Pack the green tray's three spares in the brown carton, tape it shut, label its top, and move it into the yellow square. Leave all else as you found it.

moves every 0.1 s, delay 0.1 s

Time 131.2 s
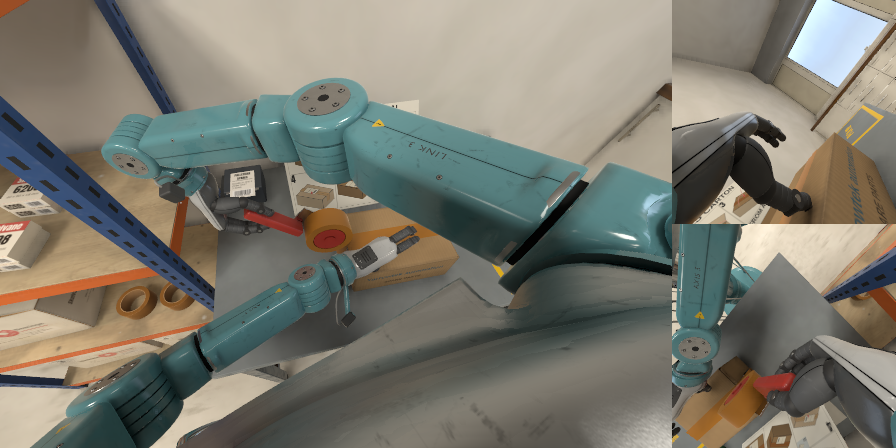C555 R467601325586549517453587486018t517531624i522564625m504564625e503546319 L534627318558565549437574476084t514501623i521403625m504402625e434601248 E471555

R521481504497500511500
R515480503497500511500i498479492
R507478501497500512500e531487516
R497475499497500513500e522486510
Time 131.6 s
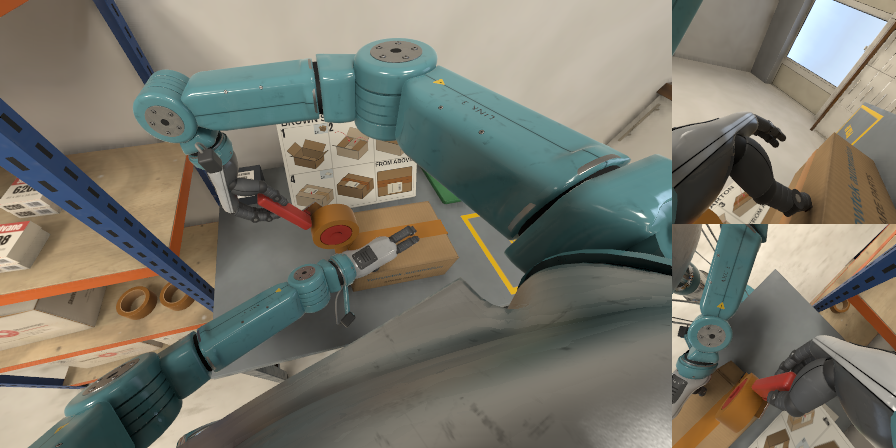C555 R471593326573566515436575482017t516531624i522563625m504564625e520541330 L534627318558565549437574476084t514501623i521403625m504402625e434600248 E471555

R490473498497501513500e516487506
R487471498498501511500
R485469498500502507500
R482464499502503502500
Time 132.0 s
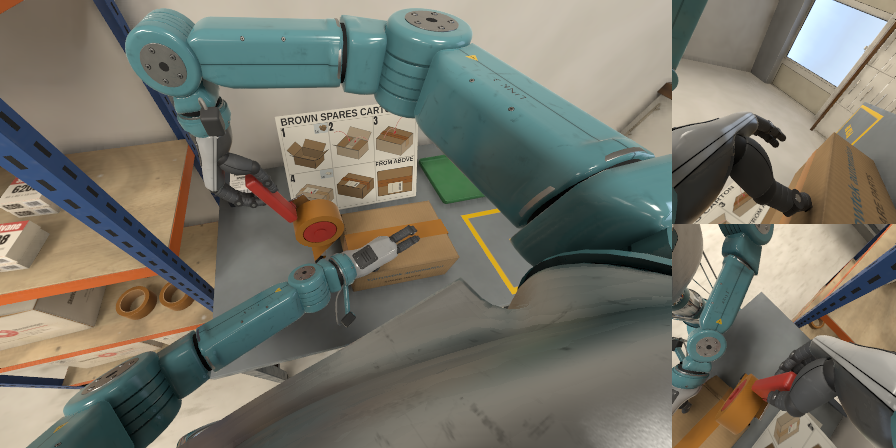C555 R465581325563577512425564482017t516531624i522563624m504564625e523535331 L534627318558565549437574476084t514501623i521403625m504402625e434600248 E471555

R483467499502503499500
R490481499
R498494500
hold
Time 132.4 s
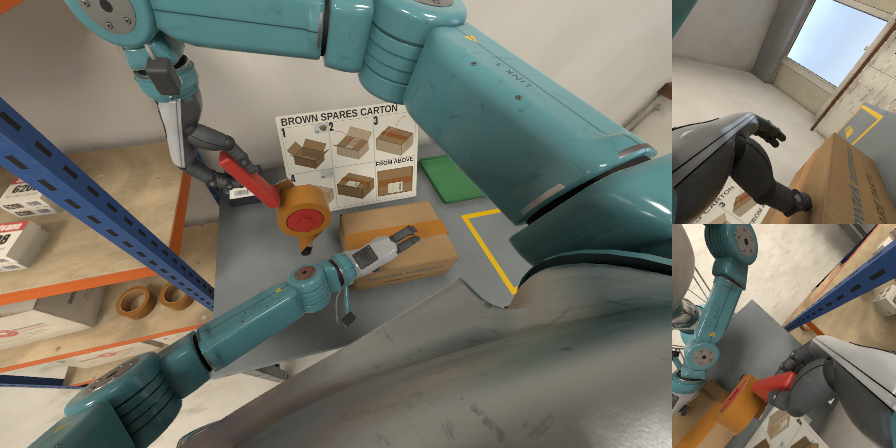C555 R462574325563577512425564484017t516531624i522563624m504564625e519531328 L534627318558565549437574476084t514501623i521403625m504402625e434601248 E471555

hold
hold
hold
R500500500
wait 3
L496485500
